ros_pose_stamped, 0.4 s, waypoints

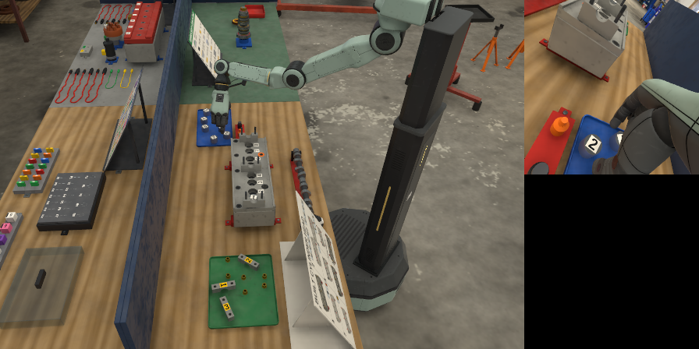R 650 286 70, 0 0 -100, -49 87 0, 34, tips 20 19 149, 19 93 150, 8 52 90, -14 48 79. Base. Camera -453 1496 1247, 44 -60 -67, -80 -60 2
pose: {position: {x: 0.6502, y: 0.2863, z: 0.0698}, orientation: {x: -0.252, y: 0.968, z: 0.001, w: 0.001}}
gripper: {position: 0.0342}
thumb: {thumb_x: 0.0197, thumb_y: 0.0195, thumb_z: 0.1487}
index: {index_x: 0.0194, index_y: 0.0934, index_z: 0.1500}
middle: {middle_x: 0.0082, middle_y: 0.0522, middle_z: 0.0896}
ring: {ring_x: -0.0139, ring_y: 0.0484, ring_z: 0.0792}
base: {forward: 0.0000, left: 0.0000, turn_left: 0.000}

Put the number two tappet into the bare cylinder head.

pose: {position: {x: 0.6410, y: 0.2816, z: 0.0353}, orientation: {x: -0.252, y: 0.968, z: 0.000, w: 0.001}}
gripper: {position: 0.0255}
thumb: {thumb_x: 0.0198, thumb_y: 0.0259, thumb_z: 0.1488}
index: {index_x: 0.0195, index_y: 0.0867, index_z: 0.1500}
middle: {middle_x: 0.0082, middle_y: 0.0522, middle_z: 0.0890}
ring: {ring_x: -0.0139, ring_y: 0.0484, ring_z: 0.0793}
base: {forward: 0.0002, left: 0.0000, turn_left: 0.000}
